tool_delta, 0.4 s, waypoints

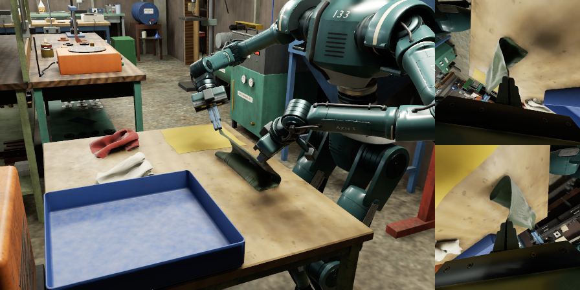R 6 409 1191, 27 74 -61, 96 -28 8, 2. L 128 418 967, -26 74 62, -72 28 -64, 1. Base. Camera 518, 1 37 93, 100 -2 0

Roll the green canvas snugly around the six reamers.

R500495501500500505498 L500503502500500496499 B500500500
